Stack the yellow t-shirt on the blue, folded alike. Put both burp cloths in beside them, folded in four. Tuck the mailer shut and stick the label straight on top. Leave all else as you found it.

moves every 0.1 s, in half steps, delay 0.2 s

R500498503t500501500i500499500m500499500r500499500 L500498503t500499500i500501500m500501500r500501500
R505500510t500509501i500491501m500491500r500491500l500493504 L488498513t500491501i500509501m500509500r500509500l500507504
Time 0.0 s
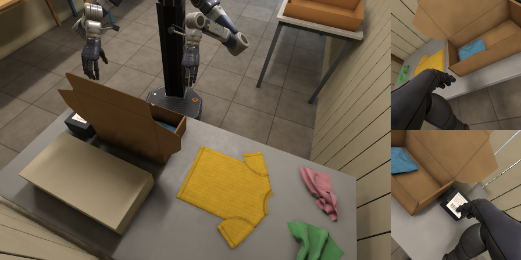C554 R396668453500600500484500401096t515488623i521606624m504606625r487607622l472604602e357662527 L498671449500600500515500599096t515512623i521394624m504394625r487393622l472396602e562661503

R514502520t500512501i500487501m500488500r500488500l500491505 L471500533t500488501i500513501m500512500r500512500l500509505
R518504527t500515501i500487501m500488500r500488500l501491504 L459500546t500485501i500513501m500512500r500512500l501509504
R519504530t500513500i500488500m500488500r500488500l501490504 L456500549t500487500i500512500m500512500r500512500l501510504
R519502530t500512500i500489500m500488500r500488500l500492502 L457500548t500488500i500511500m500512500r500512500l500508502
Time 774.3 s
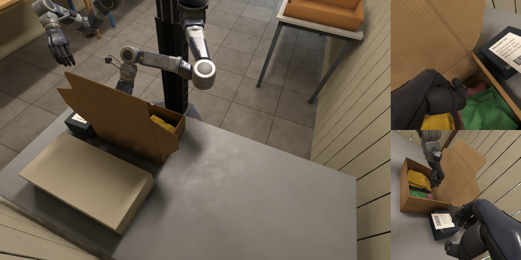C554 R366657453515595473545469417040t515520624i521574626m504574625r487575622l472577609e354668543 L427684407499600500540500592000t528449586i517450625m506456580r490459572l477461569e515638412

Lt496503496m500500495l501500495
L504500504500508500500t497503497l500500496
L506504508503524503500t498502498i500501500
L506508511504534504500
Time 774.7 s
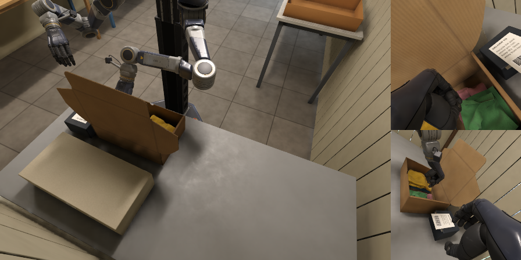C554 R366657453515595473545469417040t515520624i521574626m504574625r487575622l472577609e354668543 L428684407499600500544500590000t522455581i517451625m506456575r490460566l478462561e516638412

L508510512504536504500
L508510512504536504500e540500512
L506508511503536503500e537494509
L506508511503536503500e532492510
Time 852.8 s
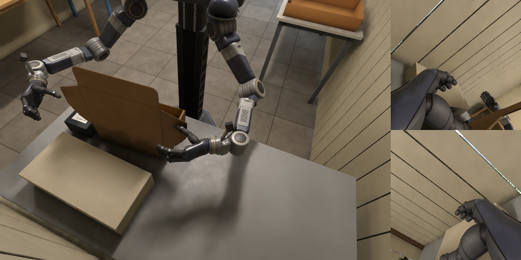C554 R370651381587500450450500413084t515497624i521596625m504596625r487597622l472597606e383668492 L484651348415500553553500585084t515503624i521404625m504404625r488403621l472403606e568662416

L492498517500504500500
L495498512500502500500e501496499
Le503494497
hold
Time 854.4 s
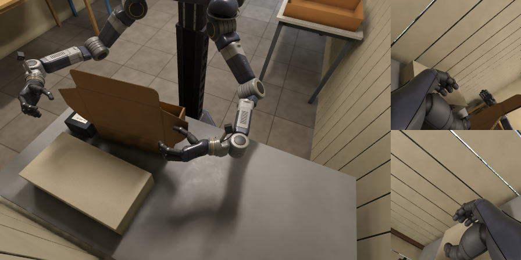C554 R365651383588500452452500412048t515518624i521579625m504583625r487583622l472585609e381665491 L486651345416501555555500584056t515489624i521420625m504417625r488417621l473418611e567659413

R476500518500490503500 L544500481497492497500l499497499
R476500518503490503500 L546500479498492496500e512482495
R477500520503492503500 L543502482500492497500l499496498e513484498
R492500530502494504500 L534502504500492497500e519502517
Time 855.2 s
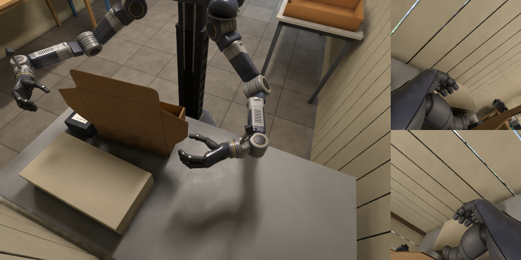C554 R359652393592505461461500408056t515512624i521582625m504583625r487583622l472585609e376661494 L502652342410505544544500590056t515489624i521418625m504418625r488417621l473418611e576660421

R512506540 L520504531498490496500
R507502525500498503500 L512502519
hold
hold
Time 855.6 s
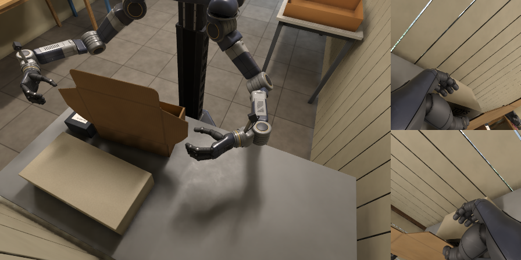C554 R362654403593508464463500407056t515512624i521582625m504583625r487583622l472585609e378664500 L506653349407509537537500593056t515489624i521418625m504418625r488417621l473418611e580664430

hold
L500498503
hold
hold
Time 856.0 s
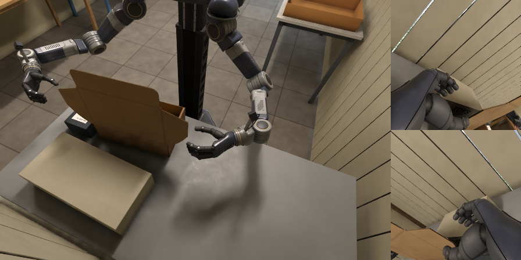C554 R362654402593509464464500407056t515512624i521582625m504583625r487583622l472585609e378664500 L506653349407509537537500593056t515489624i521418625m504418625r488417621l473418611e580664430

hold
hold
hold
L501500501
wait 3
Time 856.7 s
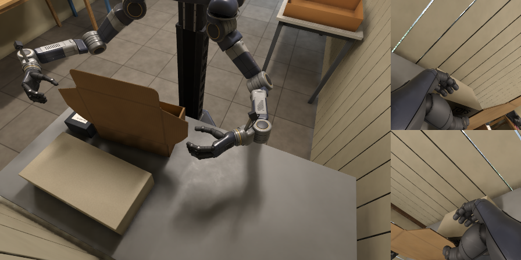C554 R362653403593509464464500407056t515512624i521582625m504583625r487583622l472585609e378664500 L506653349407508537537500593056t515489624i521418625m504418625r488417621l473418611e580664430

R508492497500498506500t500509500i500492500m500492500r500491500l500492500 L500494508497498495500t500492500i500508500m500508500r500508500l499499498
R517486493503498511500t500512500i500488500m500488500r500488500l500489500 L501488514494496489500t500488500i500512500m500512500r500512500l499503498
R518484492504496514500t500507500i500492500m500492500r500493500l500494500 L502484518492494488500t500489500i500511500m500511500r500511500
R518486492502496513500t500508499i500496499m500499499r500496499l500496500 L502484518495494488500t500492499i500504500m500502500l500508499
R519486490502496513500t499500500i500498500m500497500r500497500l500497500 L500484518495496488500t500499500i500502500m500502500l500502500
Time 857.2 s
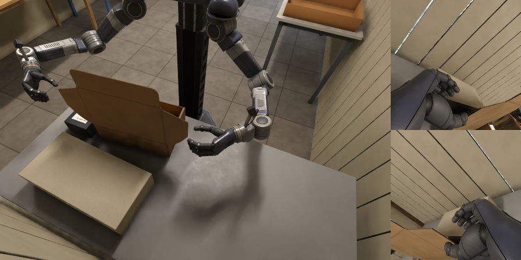C554 R365651401593517467466499406036t515521624i521572625m504573625r487573622l472575609e377662500 L506651352407517533534501594033t515477625i521430625m504429625r488429621l472422609e582663432

R516486491504496514500t500502500i500498500l500497500 L499486516494496489500t500495499i500504500m500502500l500505500
R516484491504496514500t501510498i500495499m500496499r500499500 L499486516495496488500t501485496i500510498m500506499
R518484492502496513500t500501500i500499500m500499500 L501484517494496486500t500497500i500502500m500501500
R518484492502496513500t500506499i500497500m500497500 L501484517492494488500t499505501i500496500e522478509
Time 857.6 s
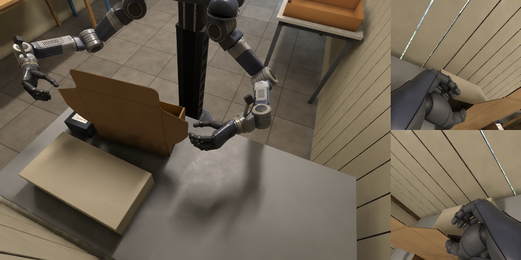C554 R369649398591527470469498405025t516528623i521568624m504569625r487570622l472572609e375660498 L506649355408527529531501595017t516467622i521436624m504433625r488430621l472427609e586660435

R518486492502498513500t499496501i500501501m500500501 L499486516494494489500t499509502i500494501e520478507
R521494492503498508500 L491494513497498492500
R522502493502500504500 L482502511
R521506495i500501500 L479506508
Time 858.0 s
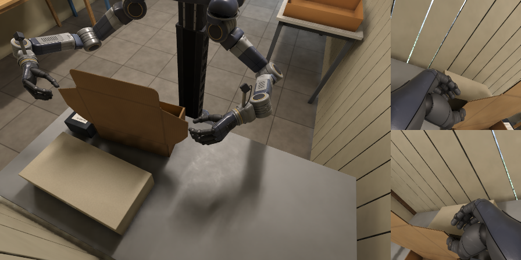C554 R372647397590534472471497404027t515526624i521568625m504569625r487570622l472572609e374658497 L505647357410535525528503596029t515475624i521431625m504431625r488430621l472428609e590657436

R521508497499500501500e502504504 L479508508499500499500
R522506496500500503500e502502504 L479506508500500497500
R522506496 L479506508500500497500
R522506496501500501500 L479508508
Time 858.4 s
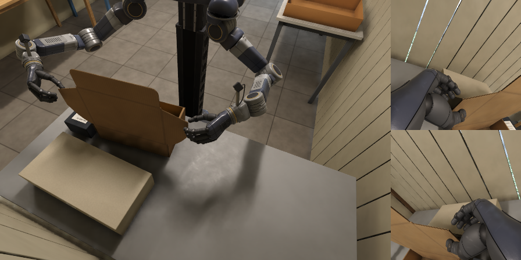C554 R377649395589536472471497404029t515525624i521569625m504569626r487570622l472572609e374659498 L501649358410536526528503596029t515475624i521431625m504431625r488430621l472428609e589657436

R520506496 L479506508499500499500
R513504498
R506500500499500501500 L497500503
hold
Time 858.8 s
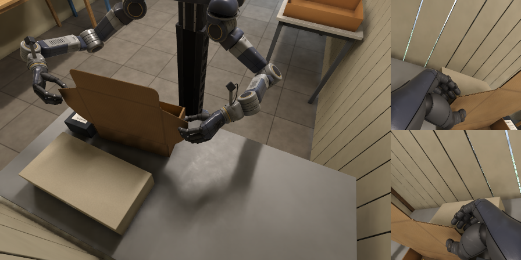C554 R381650394589537472471498404029t515525624i521569625m504569626r487570622l472572609e376661498 L497650359411537525529503596029t515475624i521431625m504431625r488430621l472428609e588658435

R500498503
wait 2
Rt500504500i500496500m500494500r500495500l500495500 Lt500495500i500505500m500505500r500505500l500505500
R500500503501500499500 L501498501501500499500
Ri500495500m500494499r500495500l500495500 Lt500495500i500505500m500505500r500505500l500505500
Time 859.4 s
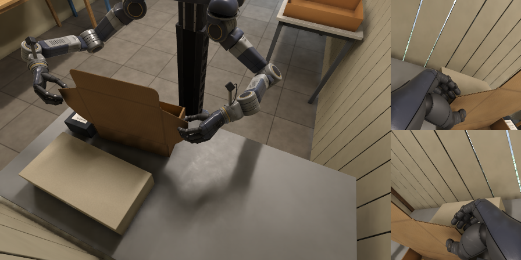C554 R381650394589537472471497404027t515526624i521568625m504568626r487569622l472571609e376661498 L497650359411537525528503596027t515474624i521432625m504432625r488431622l472429609e588658435

Rt500503500i500495500m500494499r500495500l500494500 Lt500496500i500505500m500505500r500505500l500505500
Rt500503500i500495500m500495500r500495500l500494500 Lt500496500i500505500m500505500r500505500l500505500
Rt500503500i500495500m500496500r500495500l500494500 Lt500496500i500506500m500505500r500505500l501505500
Rt500503500i500495500m500496500r500495500l501494500 Lt500496500i500506500m500505500r500505500l501505500
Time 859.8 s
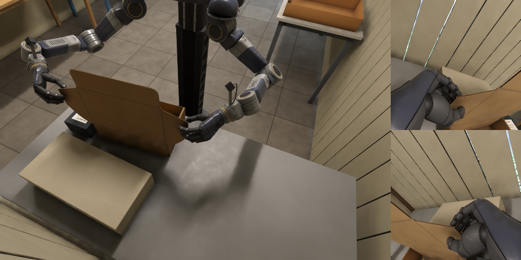C554 R381650394589537473471498404015t515530624i521562625m504559625r487562622l472563610e376661498 L497650359411538526528502596014t515468624i521439626m504439625r488438622l472436609e589657435

Rt500503500i500495500m500495500r500495500l501494500 Lt500496500i500506500m500505500r500505500l500505500
Rt500504500i500495500m500495500r500495500l500494500 Lt500496500i500506500m500505500r500505500l500505500
Rt500504500i500495500m500495500r500494500 Lt500496500i500505500m500505500r500505500l500505500
Rt500504500i500495500 Lt500496500m500504500r500504500l500505500
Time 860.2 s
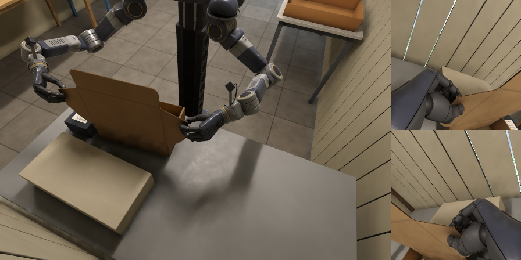C554 R381650394589537472471498404006t515534624i521556626m504554625r487556622l472555610e376661498 L497650359411538526528502596003t515463624i521446626m504446625r488445622l472443609e589657435

Rt500504500 Lt500496498i500504498m500501499r500507500l500507500
Rt500504499i500497499r500495500l500495500 Lt501487495i499508497m500502498
Rt501512496i499494497m501496498 Lt502479491i499511495m500504497r500503498
Rt502520492i499490495m501494497r501496498 Lt503477490i499511495m501505497r501505498
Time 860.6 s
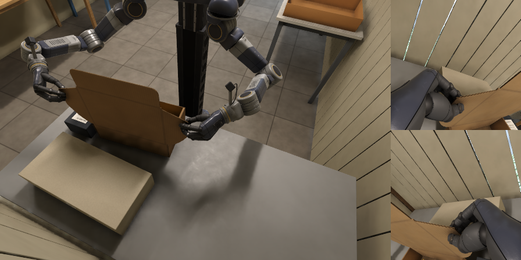C554 R380650394589537472471498404001t515536625i521552626m504552626r487551622l472552610e376661498 L497650359411538526528502596000t515463624i521449625m504448625r487449623l472450610e589657435

Rt503522491i499490495r501495497 Lt503477491i499512495
Rt503522491i499489496m500493497 Lr501504498
Rr501496498 Lt502478491r501505498
L502498504500498500500
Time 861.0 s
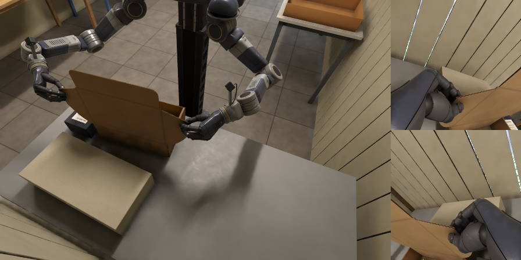C554 R381650394589537473471498404000t515538624i521551625m504551625r487550622l472549610e376661498 L497650359411538526529502596000t515461624i521449626m505448624r487449623l472451609e589657435

R503500505500506500500t502522491m501494497 L502498507500494500500
R503498508501512501500 L502498510500490500500
R503498511501512501500 L501500511500488500500
R506498511500512500500 L501498511500486500500
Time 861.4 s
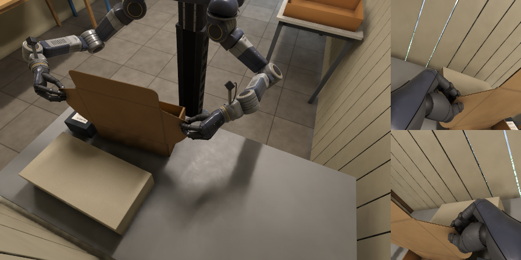C554 R381650394587537469467498406000t515538624i521550625m504550625r487550622l472549610e376662500 L497650360410538522524503597000t515461624i521449626m505448624r487449623l472451609e590657437

R506498508501514501500 L499500513500486500500e514490518
R506500508500514503500 L499500513500486500500m500504498r501506497
R509500511499514501500 L498500514501486499500
R511500512501514501500 L499500516501484499500
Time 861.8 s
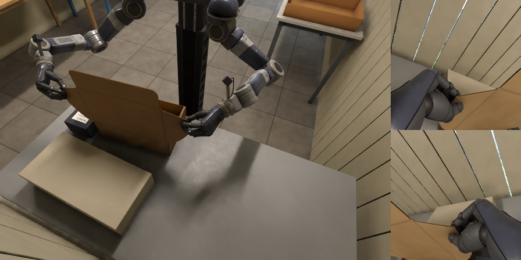C554 R381650396583538460458497410000t515538624i521550625m505551625r487550622l472549610e379665505 L497650361408538512514503599000t515461624i521449626m505448624r487450623l472451609e592656442

R511500512503516500500e507510525 L498500517500484500500
R511500512501516501500 L498500517500486500500
R512500514501514501500 L497500519501486499500
R513500512501514501500 L497500519501484499500e511486512
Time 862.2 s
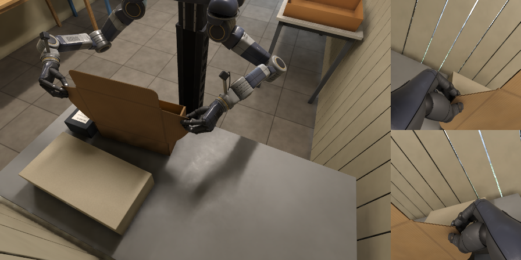C554 R382650398577539450447497415000t515538624i521550625m505551625r487551622l472549610e381668511 L497650364408539500502503600000t515461624i521449626m505448624r487449623l472451609e595654446

R515500513501516501500 L495502520501484499500e503498511
R516500512501516501500 L495500520501486499500r502507496e495516512
R516502512503514500500t503521491r501494497 L494502519501486499500e485530511
R519502512503514500500 L494502519503484500500e477540511
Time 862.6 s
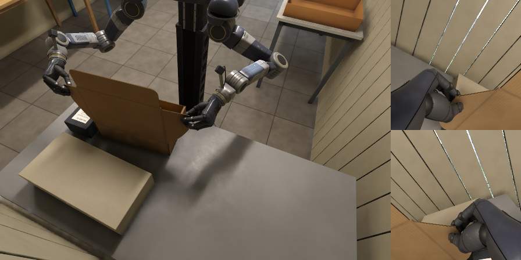C554 R384650401569540440436497423000t515538624i521550625m505551626r487551622l472549610e385672515 L497650367409540488489503599000t515461624i521449626m505448624r487449622l472451609e596654450

R519502512501516501500 L493502520503484500500e472544510
R519502512501514501500 L494502519501484499500e468544509
R518502510503514500500 L492502517503484497500m500504499r501505497
R520502510503514500500 L491502519503484497500
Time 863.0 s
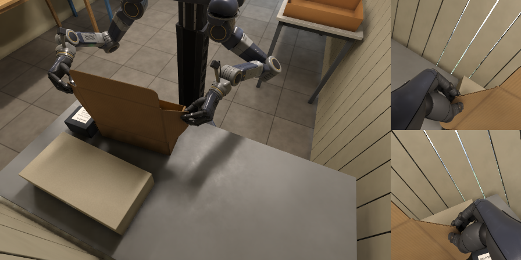C554 R385650403562541434428497431000t515538624i521551626m505551626r487551622l472549610e389675519 L497650370411540479478503597000t515461624i521448626m505448624r488450622l472451609e591663453

R520502510503516500500 L491502519501484499500
R520502510503514500500e516510503 L492502517501486499500
R514502505501508501500 L495502512501492499500
hold
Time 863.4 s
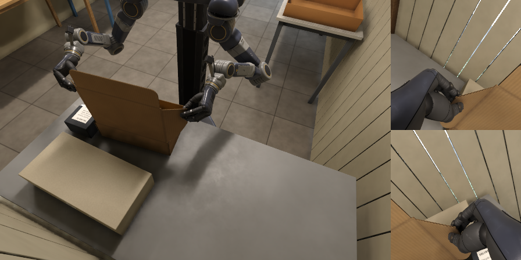C554 R388650405553542427420498440000t515538624i521551626m505551626r487550622l472549610e394678520 L496650373415542468465503594000t515461624i521448626m505448625r488450621l472451609e584672455

hold
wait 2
R514502502503504500500 L493502510501496499500
R522502506503508500500 L491502516501490499500
R523502507503510500500 L490502518501488499500
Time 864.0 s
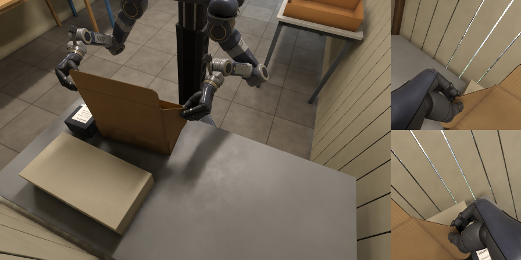C554 R389650406551542425418497442000t515538624i521551626m505551625r487550622l472549610e395679520 L496650374416542466463503593000t516461624i521448626m505448625r488450621l472451609e582673455

R522502506503512500500 L488502516501490499500m500504498r500503498
R522502506503510500500 L487502518504490498500
R522502506503510500500 L487502518504488498500
R523502504503512500500 L487502515501488499500
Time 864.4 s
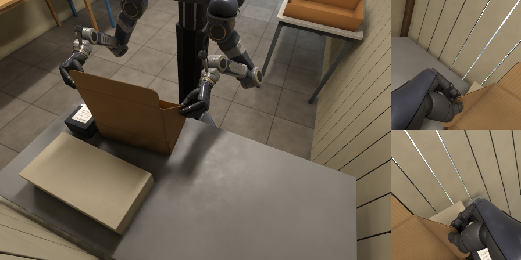C554 R392650407544543421413498450000t516538624i521551626m505551625r487549621l472549610e400682519 L494650377420543459455502589000t516461624i521448626m504449625r488451620l472451609e575679454

R521502503504512501500 L485502516501490499500e469514483
R523502502504510501500 L484502515503490497500i499514494r501501500e468512479
R523502502503510500500 L485502514503488497500e462514477
R523504502503510500500 L484502515503488497500
